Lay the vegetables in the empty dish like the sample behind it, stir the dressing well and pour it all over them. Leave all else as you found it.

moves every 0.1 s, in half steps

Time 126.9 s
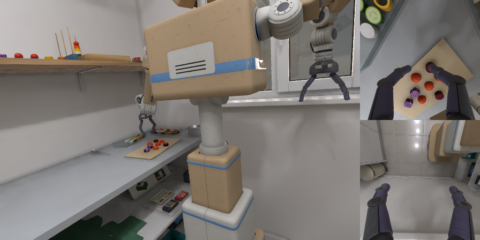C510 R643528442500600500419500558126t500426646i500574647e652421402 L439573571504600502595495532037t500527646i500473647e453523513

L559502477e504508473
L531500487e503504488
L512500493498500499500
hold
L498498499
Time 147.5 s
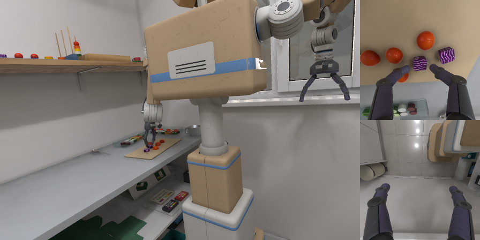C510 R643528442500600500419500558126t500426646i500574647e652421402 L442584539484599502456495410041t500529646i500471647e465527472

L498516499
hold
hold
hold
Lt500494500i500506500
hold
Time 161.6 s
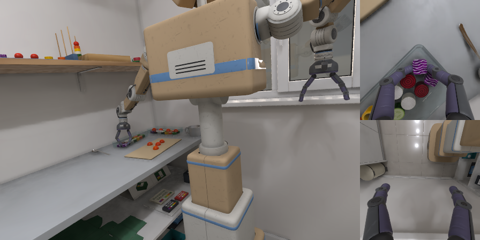C510 R643528442500600500419500558126t500426646i500574647e652421402 L393587565496597475411485457027t500522646i500478646e435503532

Lt500499500i500502500
Lt500501500i500499500
Lt500503500i500497500
Lt500503500
hold
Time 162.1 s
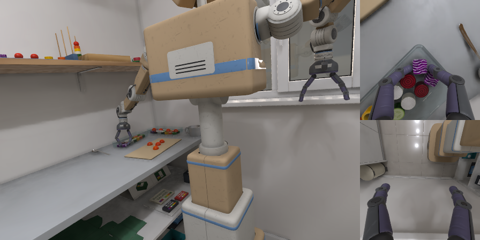C510 R643528442500600500419500558126t500426646i500574647e652421402 L393587565496597475411485457033t500526646i500476647e435503532

hold
L499492497
L499486497
L501470498
L505454496
L521438490503502499500
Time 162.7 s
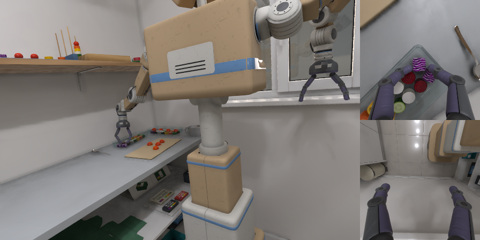C510 R643528442500600500419500558126t500426646i500574647e652421402 L393582565496597475411485456034t500526646i500475647e436507529

L543434483504504498500
L579454474507506497500
L607482467512508496500
L620500463513508495500
L621504464513508495500e574548424
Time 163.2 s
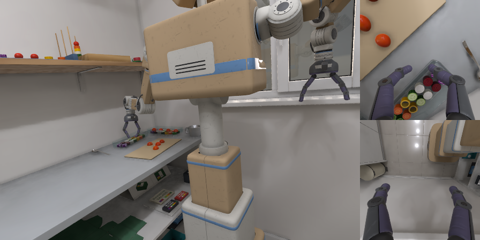C510 R643528442500600500419500558126t500426646i500574647e652421402 L413573560496599484409490460034t500526646i500475647e451523512

L624504464513510495500
L623504463513510495500
L623504463513508495500
L619504465513508495500
L591502473511508495500
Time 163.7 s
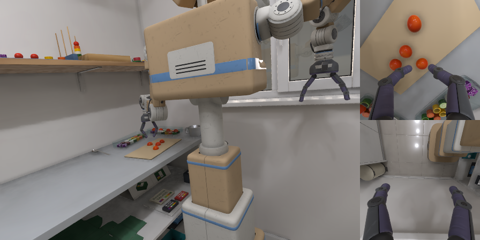C510 R643528442500600500419500558126t500426646i500574647e652421402 L445574551498600497406497467034t500526646i500475647e469530491

L560502483508506496500
L531502490
L512500496
hold
hold
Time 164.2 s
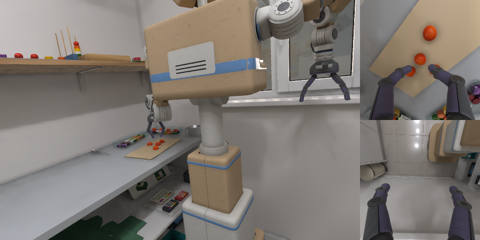C510 R643528442500600500419500558126t500426646i500574647e652421402 L453575549500600500405500469034t500526646i500475647e473530485

hold
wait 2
L496498499
hold
L497500501
hold
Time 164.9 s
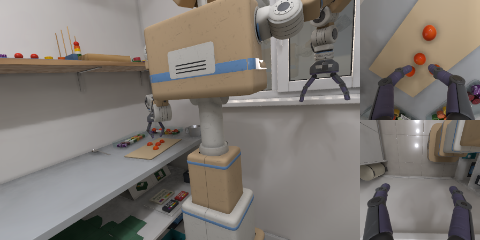C510 R643528442500600500419500558126t500426646i500574647e652421402 L453575549500600500405500469034t500526646i500475647e473530486

hold
L498510499t500505500i500494500
L498524499t500506500
L498542499
L497552501
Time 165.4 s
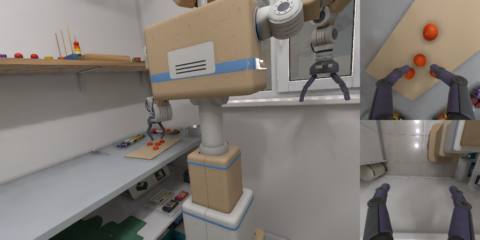C510 R643528442500600500419500558126t500426646i500574647e652421402 L453580549500600500405500469045t500531646i500470647e474530485

L497548501
L498532499
L498516499
hold
hold
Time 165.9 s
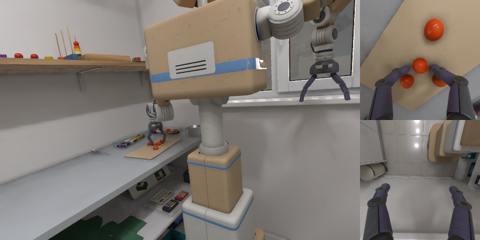C510 R643528442500600500419500558126t500426646i500574647e652421402 L453587549500600500405500469046t500532646i500469646e476530486

hold
Lt500494500i500505500
hold
L497502498t500494500
Lt500494500i500505500
Lt500494500
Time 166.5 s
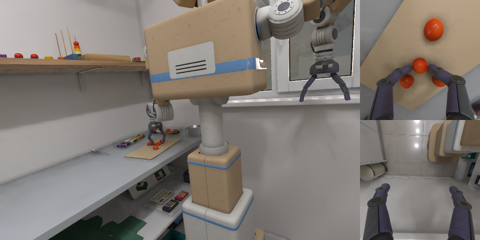C510 R643528442500600500419500558126t500426646i500574647e652421402 L453587549500600500405500469035t500526646i500474646e475530485

Lt500494499i500505500
Lt500498499i500502499
Lt500496499i500505499
L498498499
L498478499t500496499i500505499
L493456500i500506499
